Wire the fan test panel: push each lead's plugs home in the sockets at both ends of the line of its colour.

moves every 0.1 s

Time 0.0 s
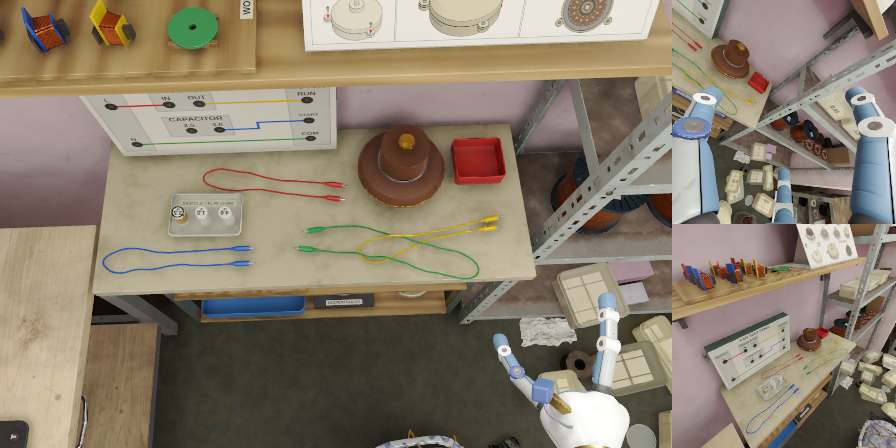C569 R572675280514542590596472498142t500418647i571541647m429541647e496684194

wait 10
R500499500t500506500i495497500m505497500
Rt500512500i490494500m510494500
R500499500t500511500i490494500m510494500
Rt500509499i491495499m509495499
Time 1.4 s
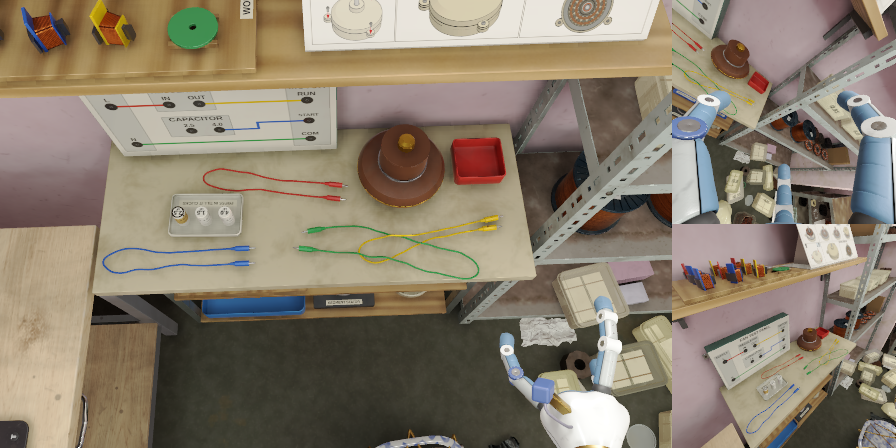C569 R571675280514542590596472498130t500427647i563536647m437536647e496684194

Rt500506500i491495500m509495500
Rt500505500i490495500m510495500
Rt500506500i490494500m510494500
Rt500507500i490494500m510494500
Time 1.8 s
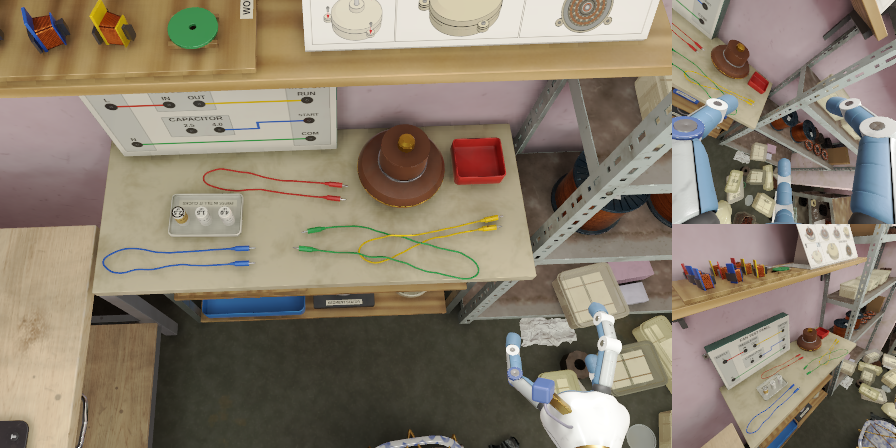C569 R571674280514542590596472498105t500436647i551529647m449529647e496684194

Rt500508500i490494500m510494500
Rt500508500i490494499m510494499
Rt500508500i490494495m510494495 B501501500
Rt500508500i490494491m510494491 B506506500
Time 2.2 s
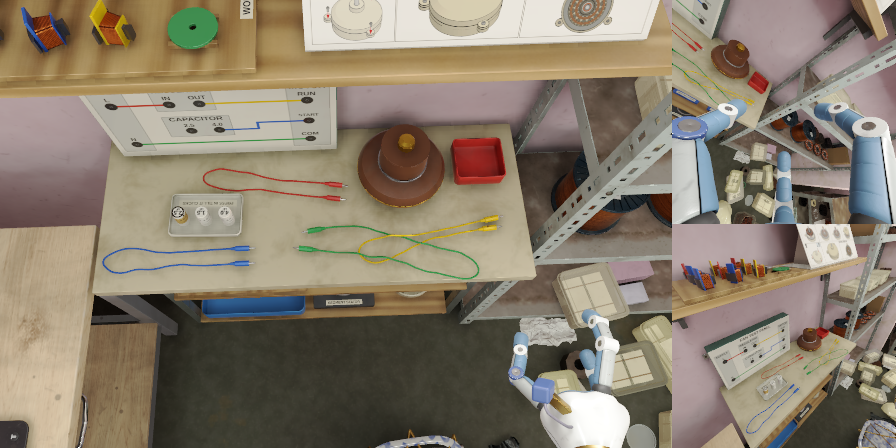C569 R571674280514542590596472498079t500446647i538522645m462522645e496684194

Rt500509500i489494487m511494487 B513514500
Rt500510497i490494490m510494490 B522523500
Rt500512492i490494494m510494494 B529531500
Rt500512488i491495498m509495498 B535537500
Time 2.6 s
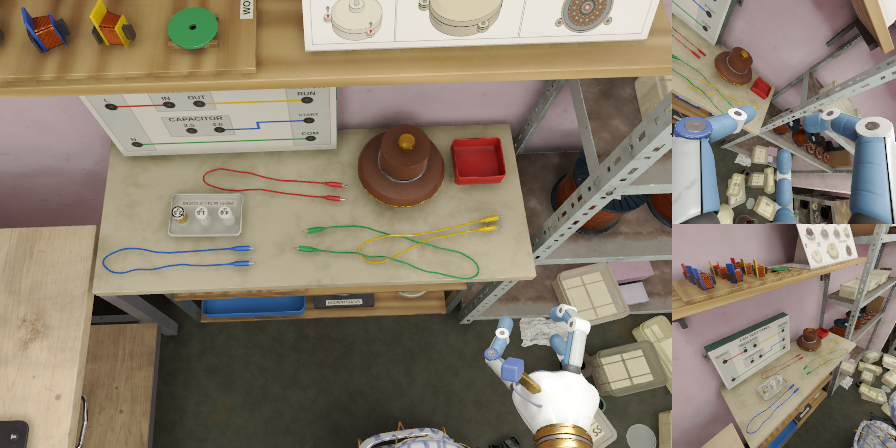C569 R562674287514542590596472498051t500459644i526515633m474515633e487684201

Rt500512489i495497500m505497500 B541543500
Rt500510493i496498500m504498500 B545546500
Rt500508497 B547549500
Rt500506499i498499500m502499500 B547549501
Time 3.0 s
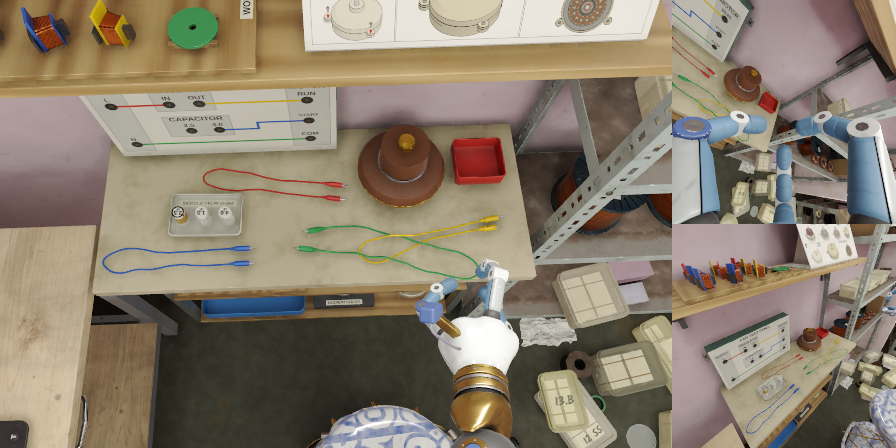C569 R541674303514542590596472498032t500472633i520511633m480511633e466684216

Rt500505500 B547550501
Rt500504500 B544547500
Rt500504499i498499499m502499499 B541543500
Rt500501500i500499500m500499500 B536538500
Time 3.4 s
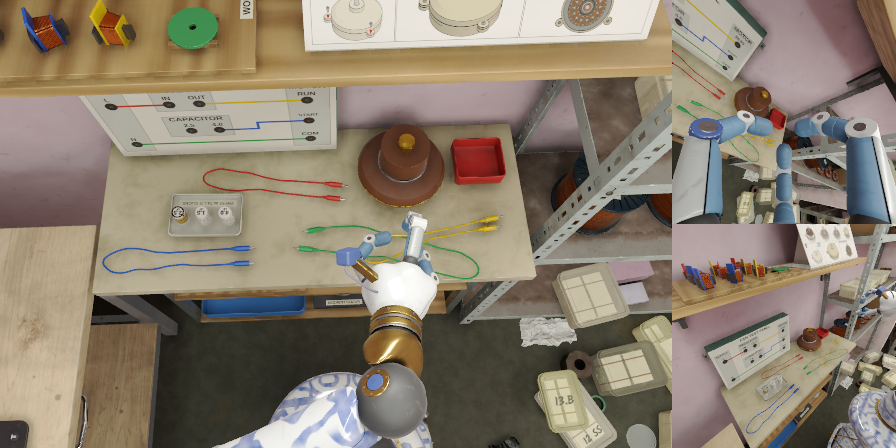C569 R519674319514542590596472498027t500478632i518511632m482511632e444684233

Rt500501500i501500500m499500500 B530531500
Ri501500500m499500500 B523524500
B516516500
B507508500
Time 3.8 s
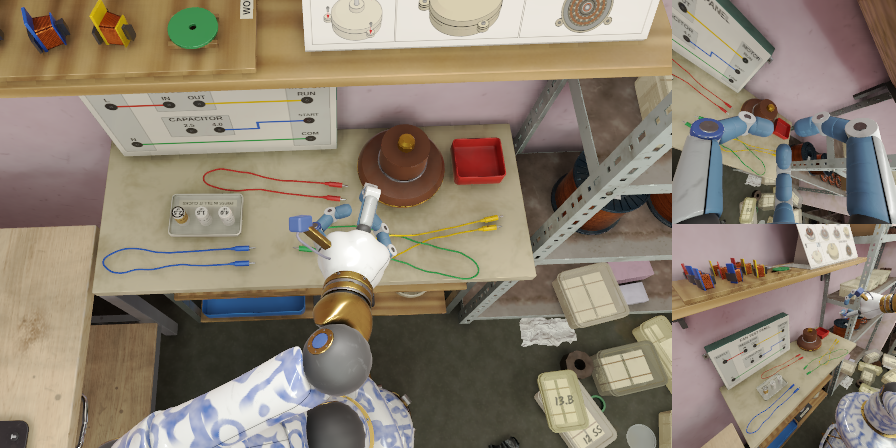C569 R507674328514542590596472498027t500479632i519510632m481510632e432684241

hold
hold
hold
hold
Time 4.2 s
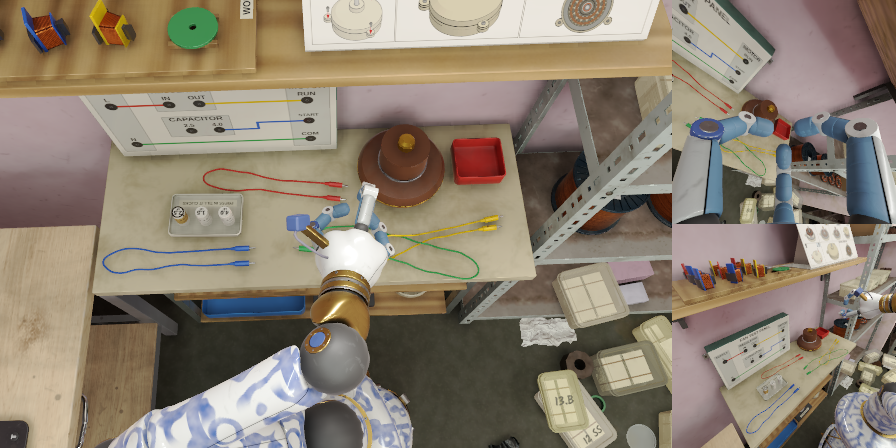C569 R507674328514542590596472498027t500479632i519510632m481510632e431684242

R500501500
R501507500e500507500
R500515500e500516500
R500522500e500523500
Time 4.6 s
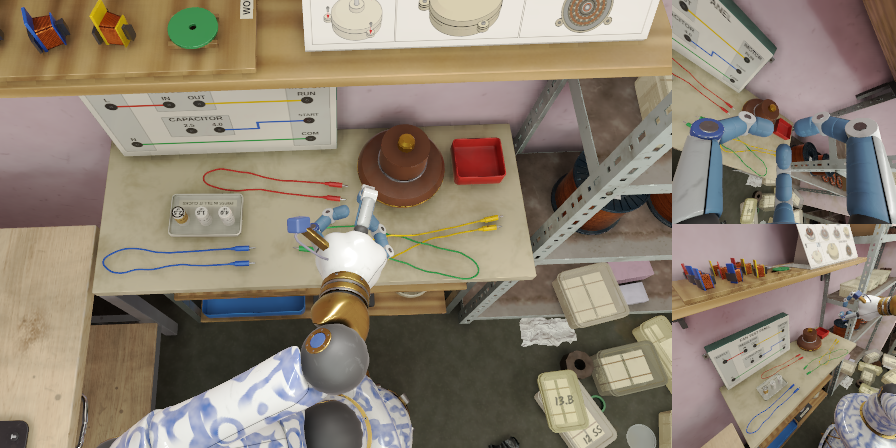C569 R507677328514542590596472498027t500479632i519510632m481510632e431687242

R500525500e499524499
R500526500e499524499
R500522500e500522500
R500514500e501518501
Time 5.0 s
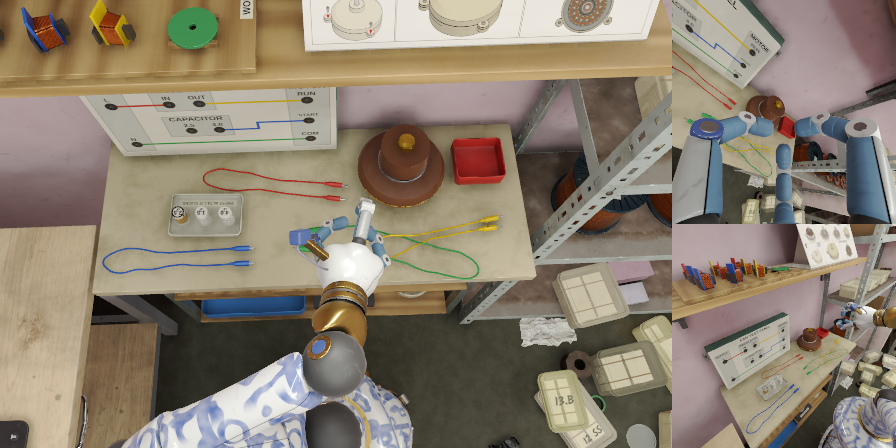C569 R506687328514542590596472498027t500479632i519510632m481510632e431697241

hold
hold
hold
hold
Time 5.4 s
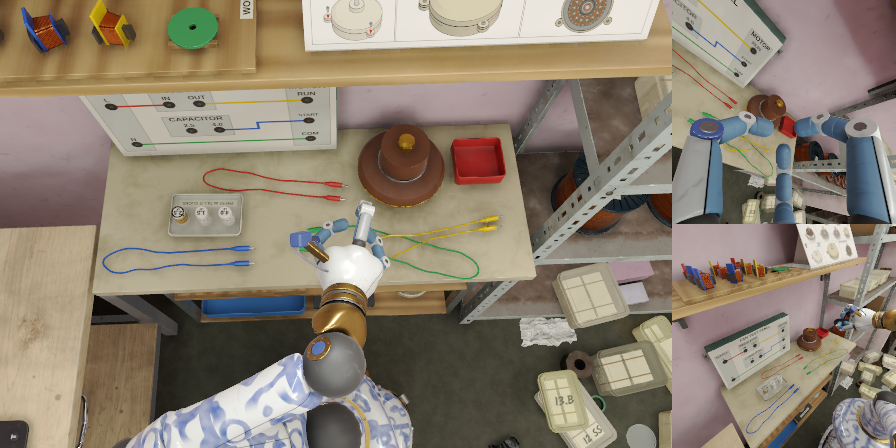C569 R506689328514542590596472498027t500479632i519510632m481510632e431699242

hold
R501500501
R503498505501500501500
R507496515503501502500
R513493527505502504500
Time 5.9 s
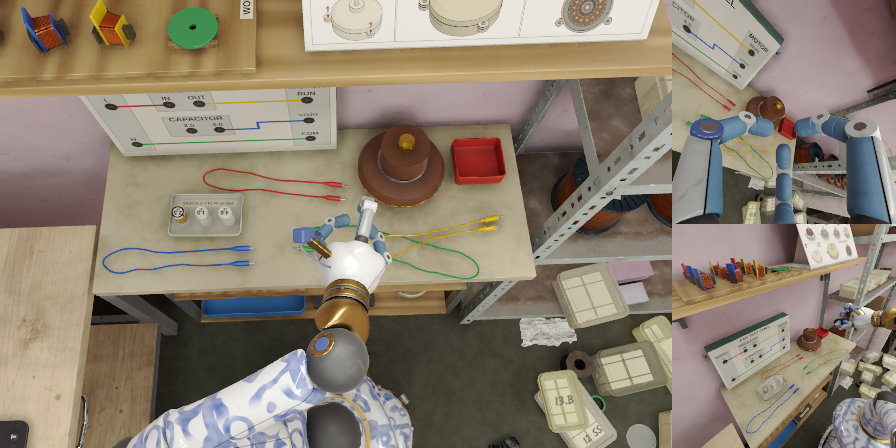C569 R508688331514540590596473497027t500479632i519510632m481510632e433698242

R518491538507503506500e520479506
R523491548510505510500e527473506
R525493556512506513500e533471509
R527496563514508517500e540469513
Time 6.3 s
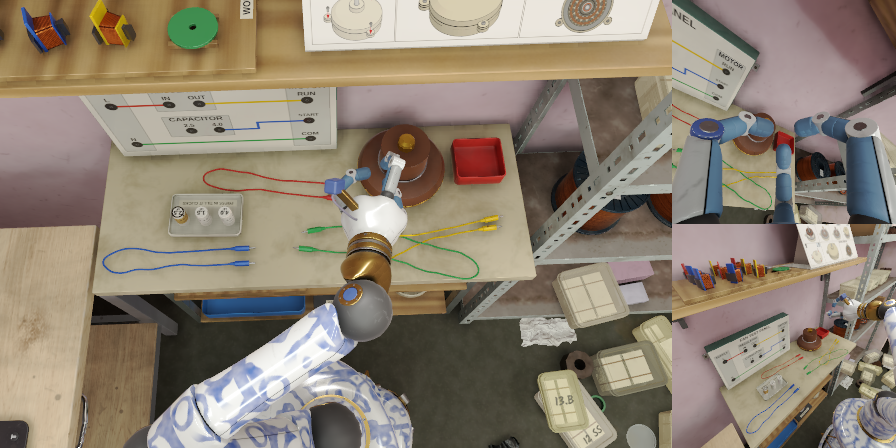C569 R517685350515531594599487489027t500479632i519510632m481510632e443687246

R528502567515510522500e547469515
R528510566514513526500e553471517
R525521562512515531500e557474518
R520531555509517535500e560479519
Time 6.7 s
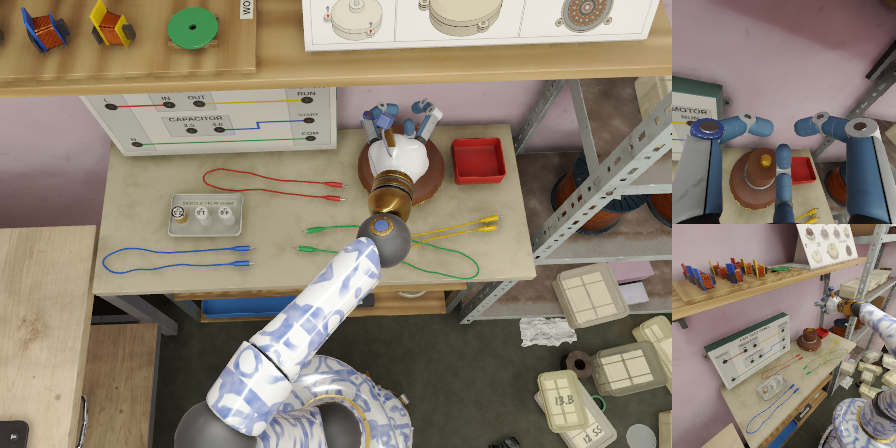C569 R529688377521520596593526474027t500479632i519510632m481510632e465675253

R514541546505518538500e563484520
R504550536500519540500e562490520
R493556526495518541500e560495520
R482558515490517540500e558500519
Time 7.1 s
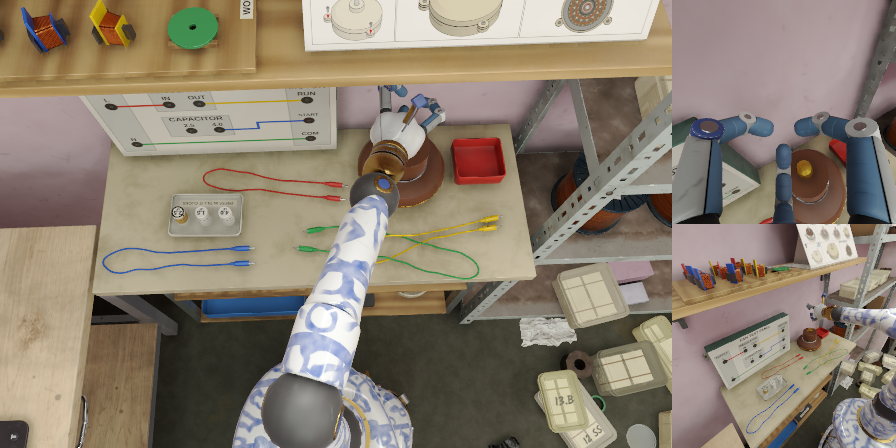C569 R532708394531534589555570454027t500479632i519510632m481510632e491670261

R474555505487514538500e555504517
R466549497485510534500e550507515
R464538492484507529500e543509513
R466528488485505524500e537509511
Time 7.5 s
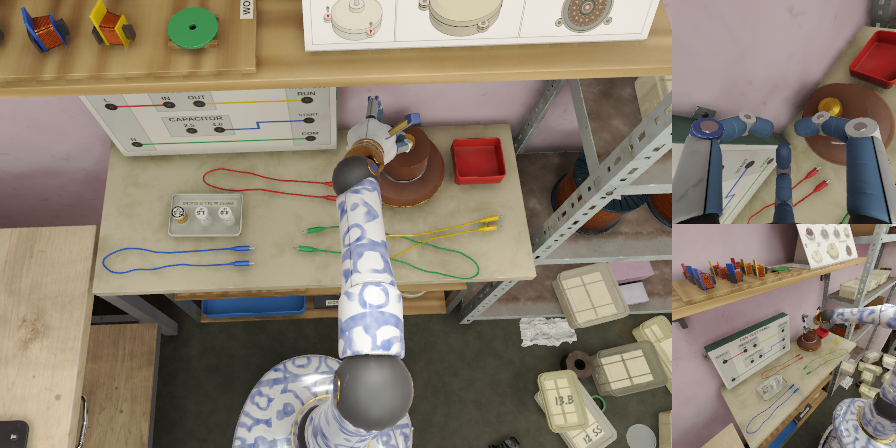C569 R520730393520563575508575435027t500479632i519510632m481510632e511672267

R471519488487503519500e530509509
R480511490491501513500
R489505494495500507500
hold
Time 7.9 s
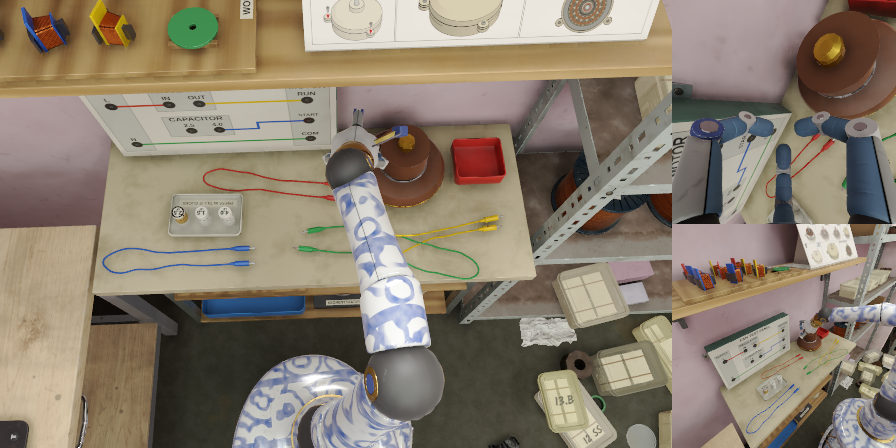C569 R510736389508575566492566425027t500479632i519510632m481510632e519675269

R499500500
hold
hold
R501504491499496500500
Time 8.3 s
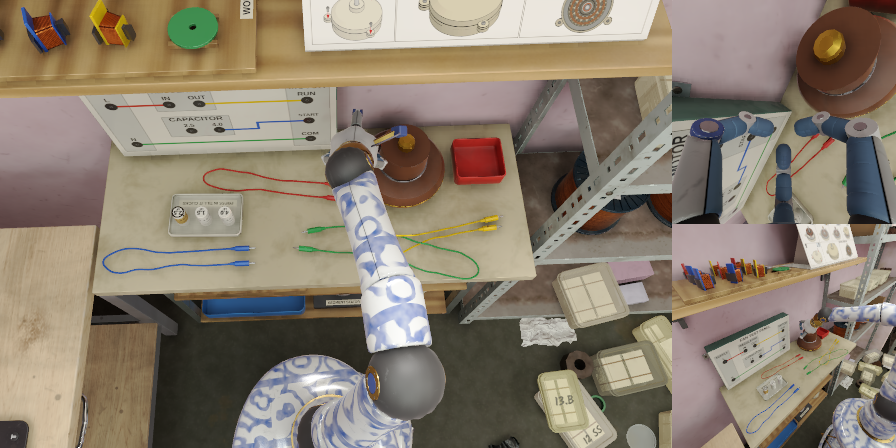C569 R510736389507575565492566425027t500479632i519510632m481510632e519675269

R501507482499491501500
R502507479499486501500
R501506481498483500500
R501505483498481500500
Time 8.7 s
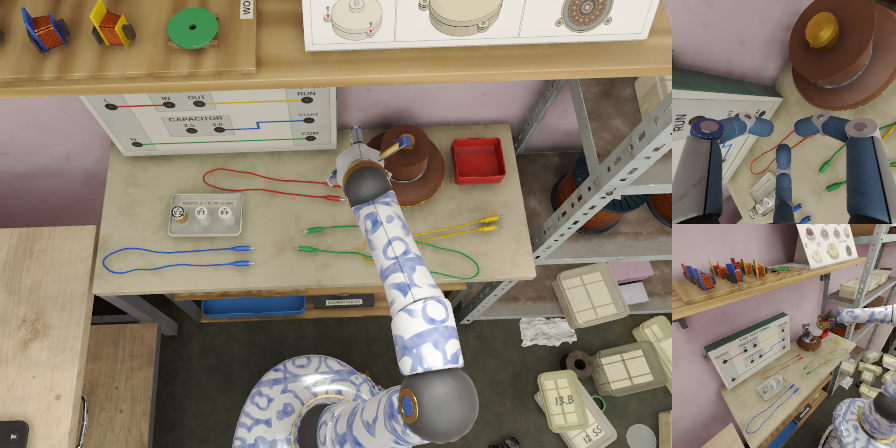C569 R510739381494577564507564424027t500479632i519510632m481510632e529678263

R501505484498480500500
R501505485498480500500
R501505485498480500500
R501505485498480500500
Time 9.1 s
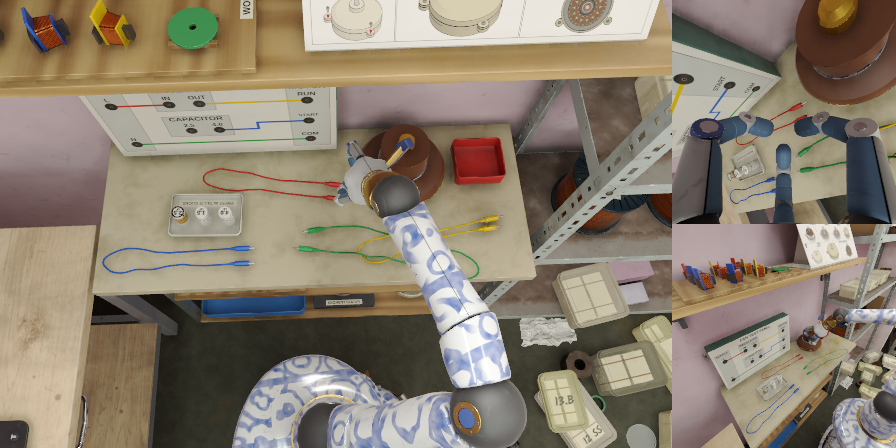C569 R509741374477578558529562427027t500479632i519510632m481510632e547688260

R501506485498481500500
R500507486498481500500
R500507486498481499500
R501507486499480499500
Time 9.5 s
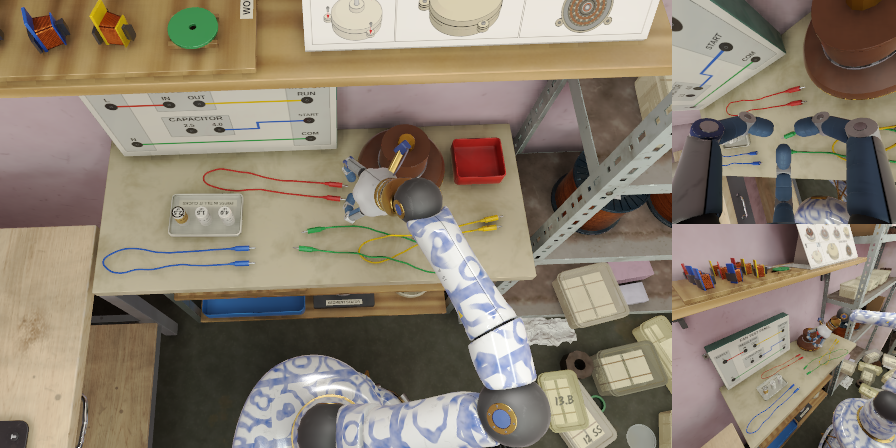C569 R509744367463580548549560437027t500479632i519510632m481510632e559700261

R500508487499480499500
R500509488498481499500
R499510488498481499500
R499511489498480499500
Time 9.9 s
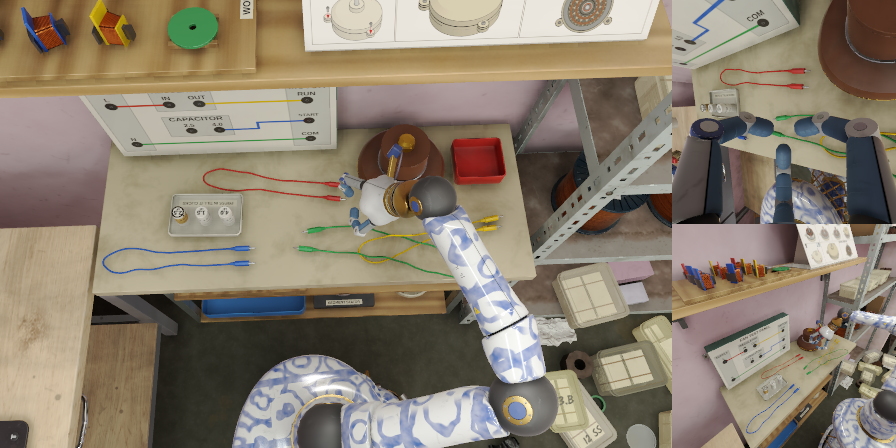C569 R508748362453581535565559453027t500479632i519510632m481510632e566710265

R499512491499480499500
R499514493499481498500
R499515495499481498500
R498515499499481498500
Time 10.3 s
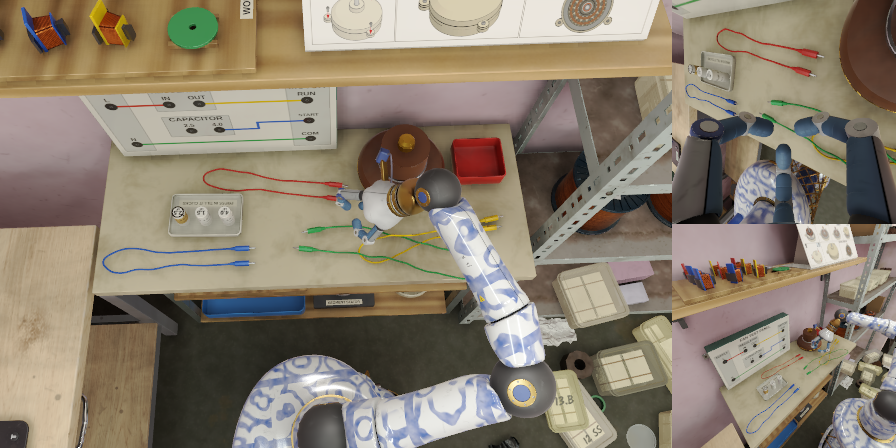C569 R508754359447582519578557472027t500479632i519510632m481510632e569718271

R498515503499481499500
R498515505499481498500
R498515507499481498500
R497515509500480498500
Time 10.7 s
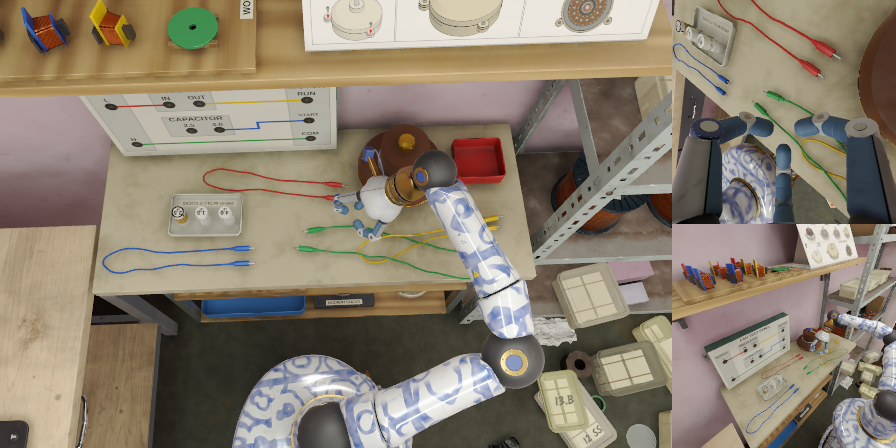C569 R507761360445584503584555494027t500479632i519510632m481510632e568724282

R497514510500481498500
R497514510500484498500
R497514510500488499500
R496513508500492499500
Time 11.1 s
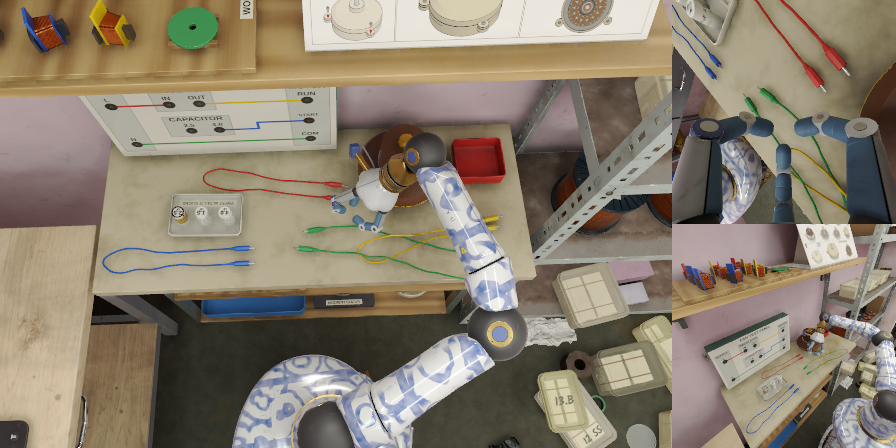C569 R506766364447585493584553511027t500479632i519510632m481510632e565729293

R496511505500495499500
R497507503
hold
hold
hold
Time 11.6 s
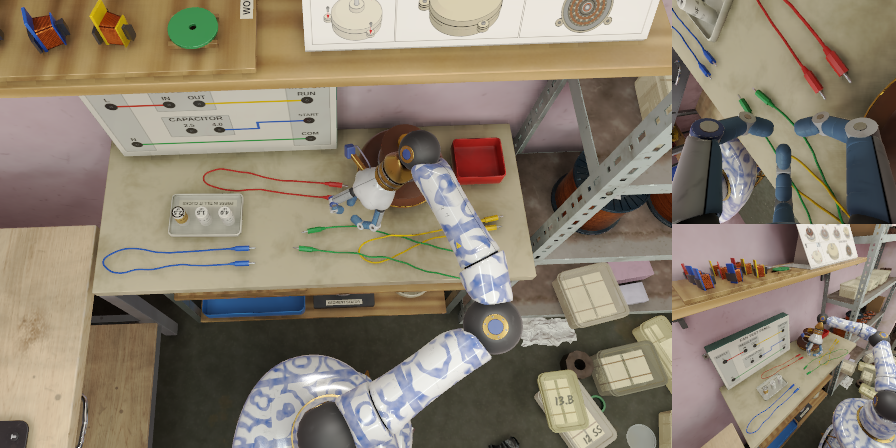C569 R505770365448585490584553515027t500479632i519510632m481510632e564731296

hold
R492500497
R483501494500501500500
R474505491
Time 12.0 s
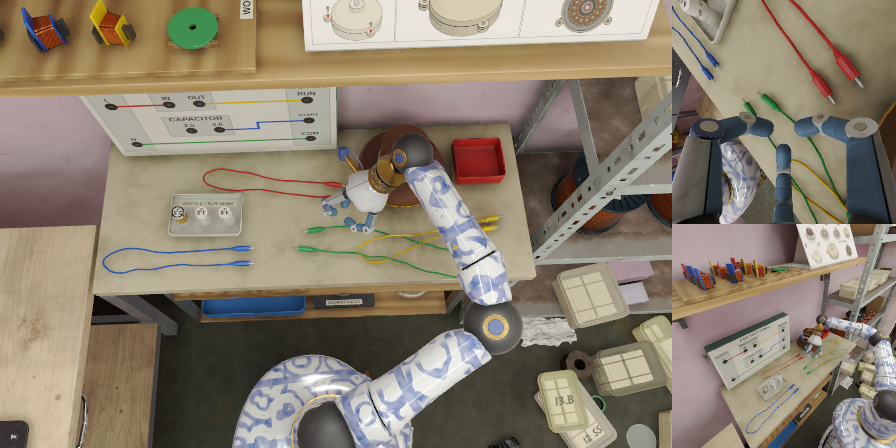C569 R500770364448585491584553514027t500479632i519510632m481510632e564730296

R470509490500502501500
R470516491
R475522493
R483523495
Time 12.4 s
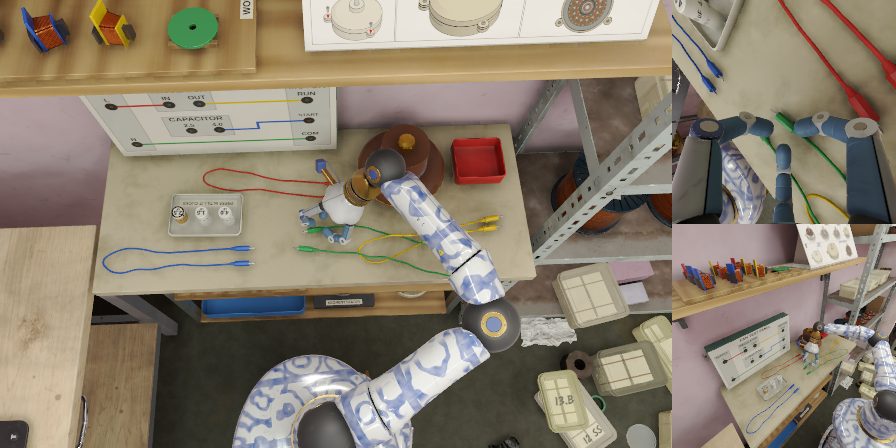C569 R488778361448585491584553513027t500479632i519510632m481510632e563731297

R491519497
R497515499
R499510500501501500500
R500506500
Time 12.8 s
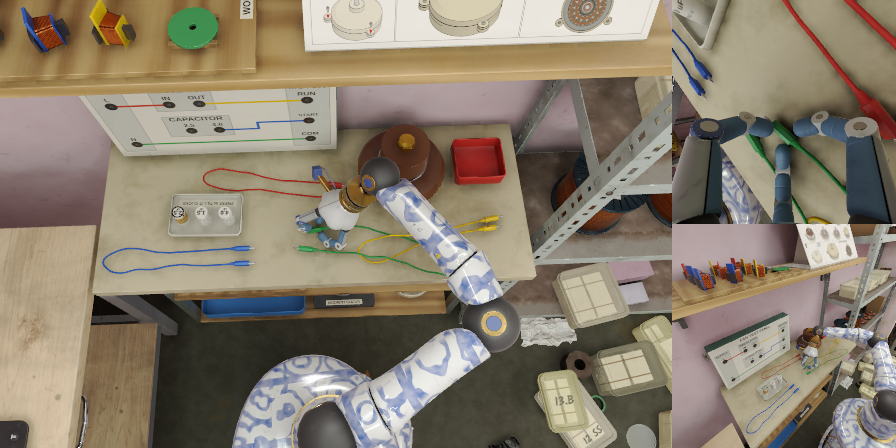C569 R487782360448585492584553513025t500479632i519509631m482509631e564734298

R499504500500500500500i500502501m500502501
Ri500503502m500503502
Ri500503502
Ri500504502m500503502
Ri500504502m500504502
Ri500504503m500504503
Ri500504503
Rt500503500i498502502m502502502
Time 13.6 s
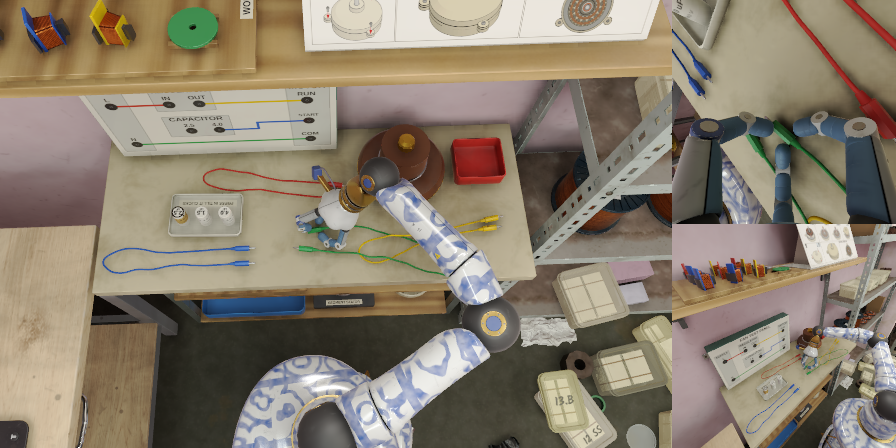C569 R487782360448585492584553513025t500479632i518509632m482509632e564734298

Rt500508500i493498501m507498501
Rt500506500i495499500m505499500
Rt500502499i496499499m504500499
Rt500501499i497499498m503499498
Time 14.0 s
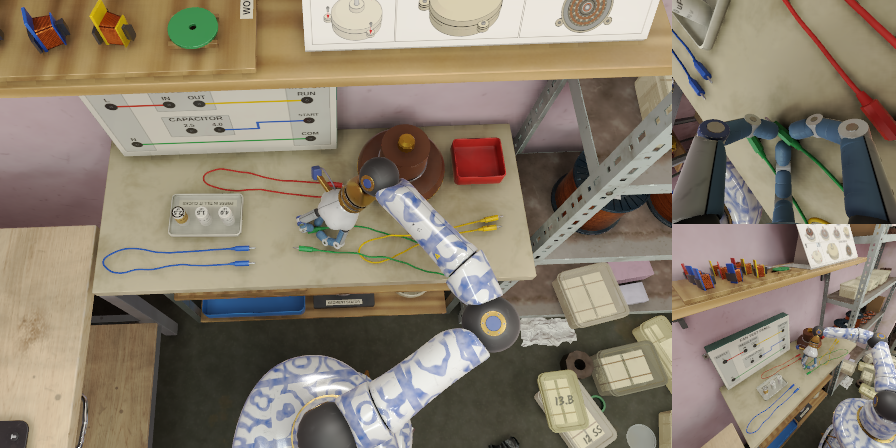C569 R487783360448585492584553513015t500484632i513507632m486507632e564734298

Rt500501499
Rt500502499i497499498m504499498
R500503500i498500499m503500499
hold
hold
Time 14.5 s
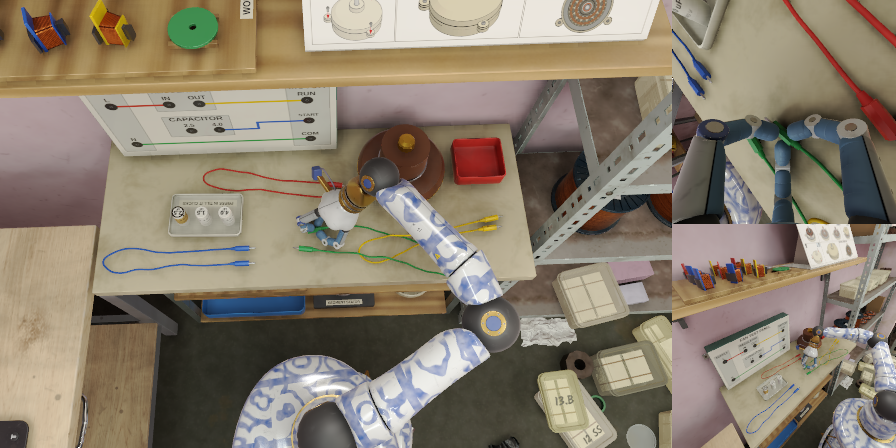C569 R487783360448585492584553513012t500485630i512506630m487506631e564734298

R498490502
R495476504
R487464510t500502500i497499499m504499499
R479460517i496499498m505498498
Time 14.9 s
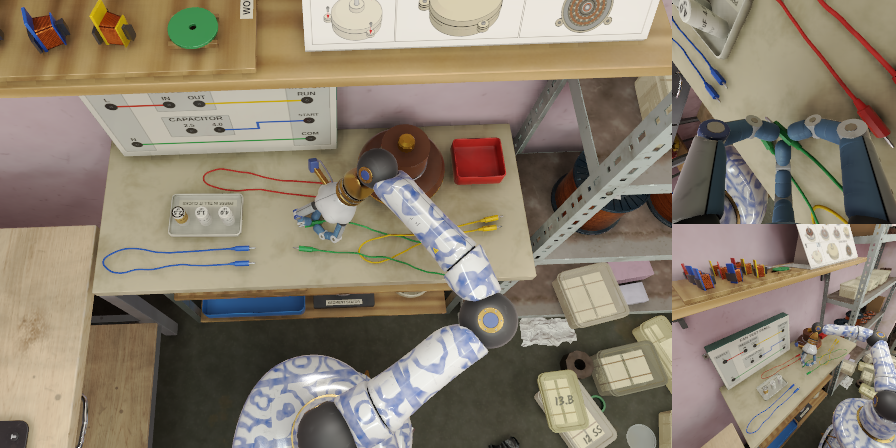C569 R486776362448585492584553513012t500486630i512506631m487506631e561730300

R471462522t500503499i495498497m506498497
R466466523t500503499i494497497m506498496
R463469524500503501500i493497496m507498496
R461474524500507501500t500502499i492497495m508497495
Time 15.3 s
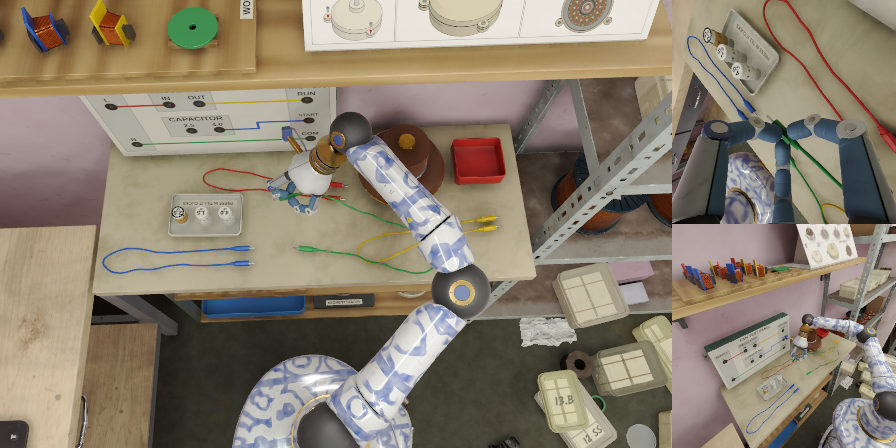C569 R471760372447585492584553512009t500489629i512505631m487506631e548722311

R464480520500512502500i491497495m509497495
R468485515501516503500t500502499i490497494m510497494
R472488511501519504500m510497493
R474491510501520505500i489497493
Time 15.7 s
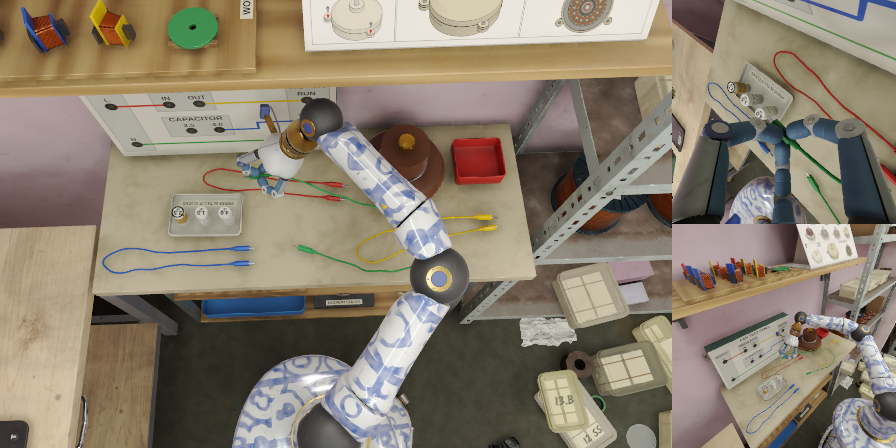C569 R458752380444583503583556494008t500490629i512505631m488505632e540717314

R474493509501520505500m511497493
R474494508502519504500t500501501i489498493
R473495508502519504500
R472496507502519504500
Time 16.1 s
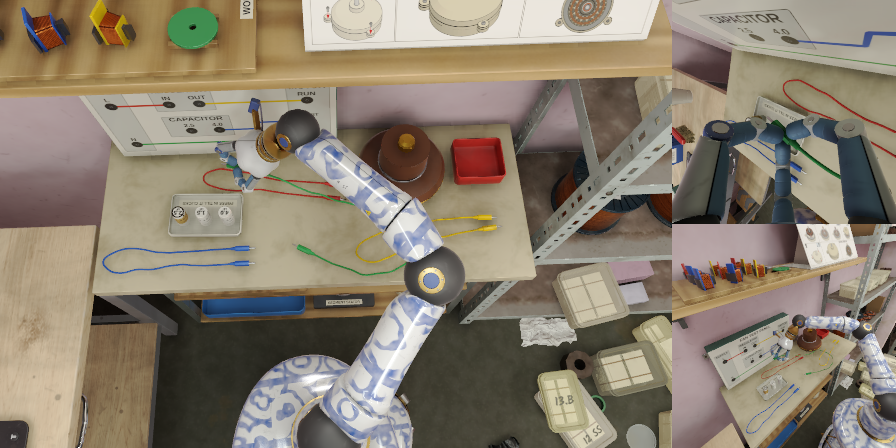C569 R446749384443579520575561473008t500491629i512505631m488506632e537710313

R472498507502520503500m511496492
R471499505502520503500
R471501505503519503500
R471502504503519503500i488499492
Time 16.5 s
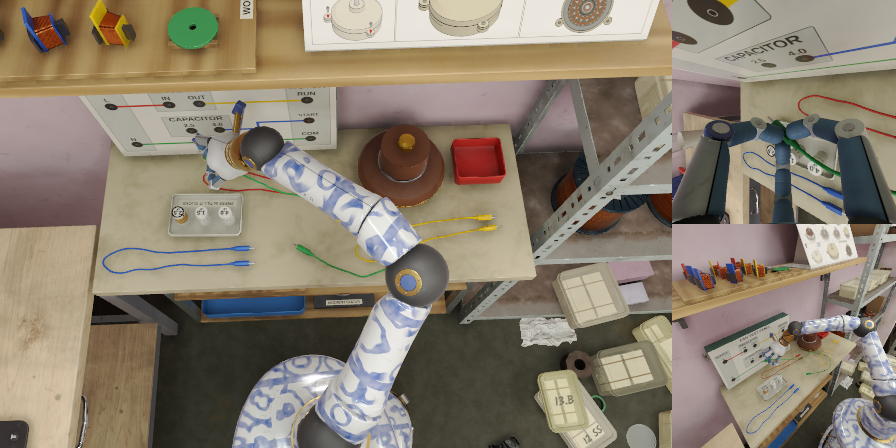C569 R434749388447576537562565456008t500491629i512505631m488506632e527700310

R471503503503519503500t500500501m512497492
R471504503503520503500
R471506503503520502500
R471507502503520502500m512497491
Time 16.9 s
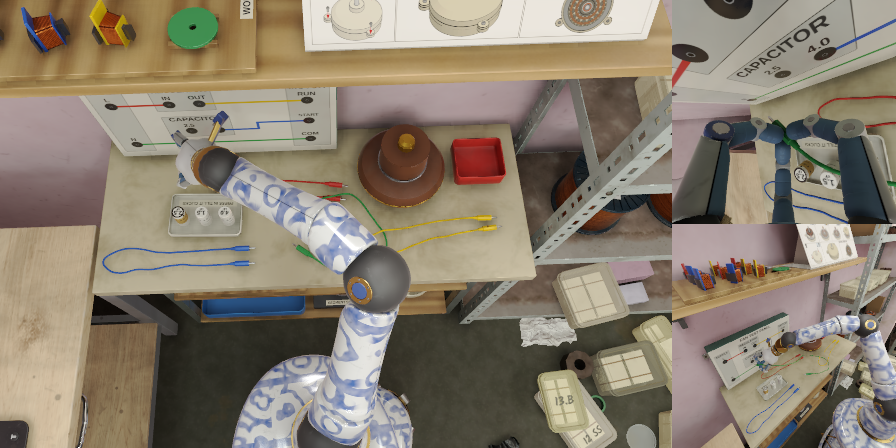C569 R422750390457573553545569443008t500491629i512505631m487506632e510689305

R472508501504519502500
R473508500504519502500
R473510500504520501500i487499492
R472511500504520501500t500499501
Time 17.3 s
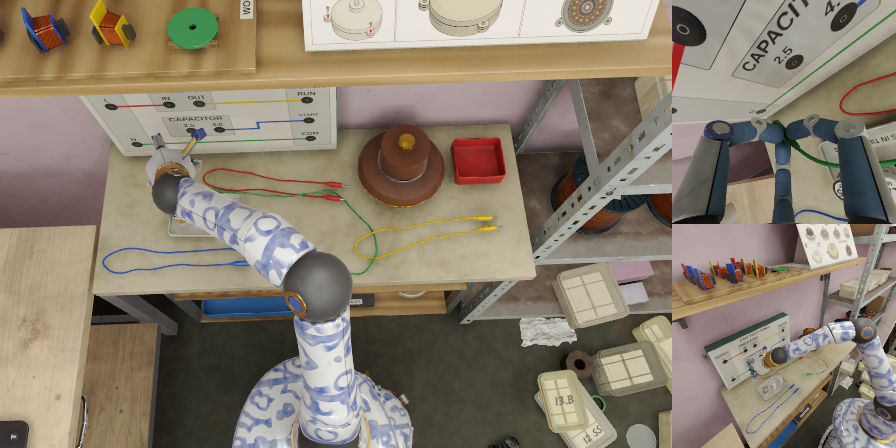C569 R412753391469569565529572437008t500491629i512505631m488506632e490685301

R473513500505520501500
R473515499505520501500
R470521498505519500500
R468526498504517500500t500500501i487500491
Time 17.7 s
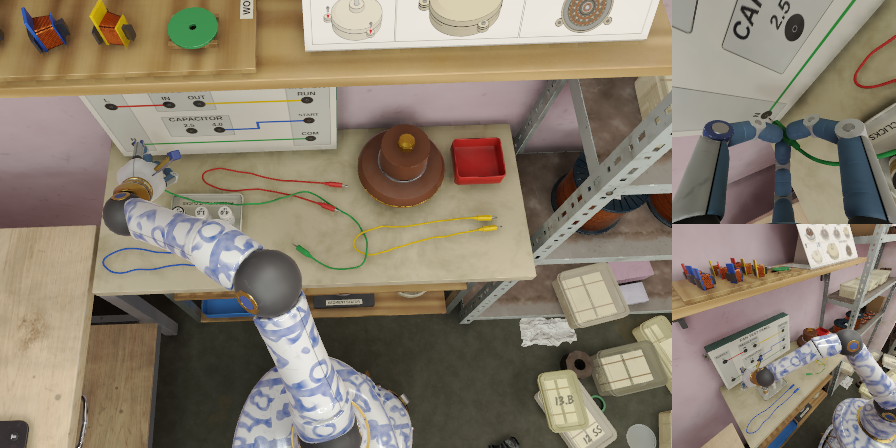C569 R401758391487565575510576435008t500490630i512505631m488506632e472691305

R470528500503511500500
R477525503
R486518506
R492511507500500500500
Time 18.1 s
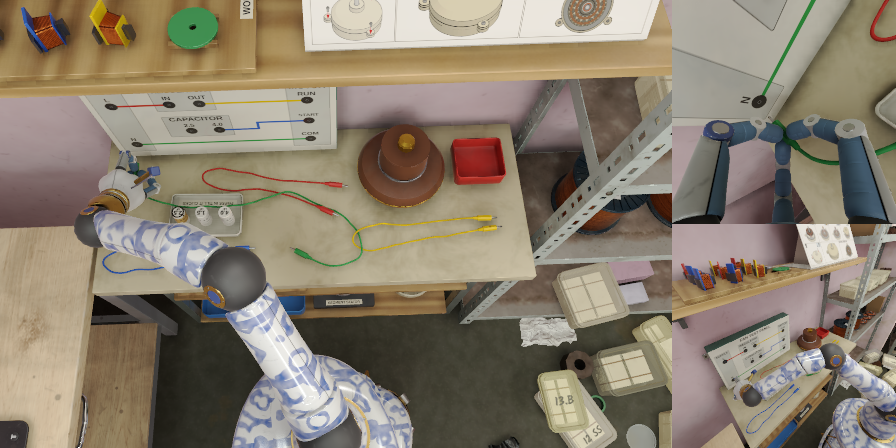C569 R389769392497563578502578437008t500490630i512505631m487506632e459701309

R497505505t500499501
hold
hold
hold
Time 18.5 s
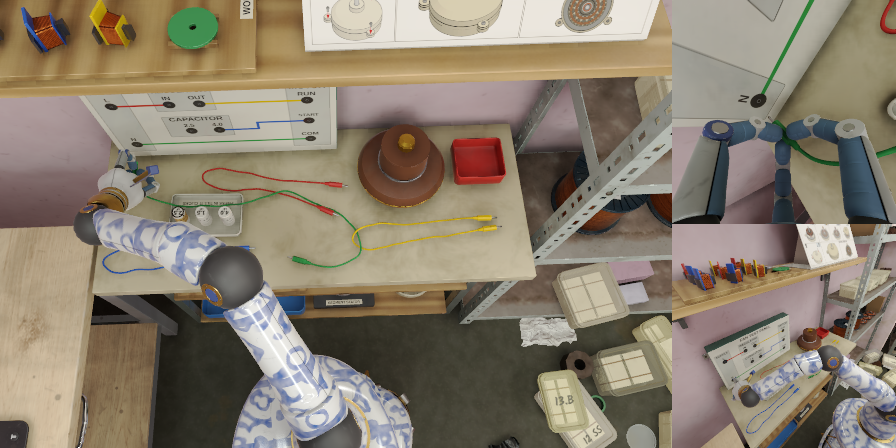C569 R388771393497563577502578437009t500489630i512505631m487506632e458703310

hold
hold
R500500506
R501500512
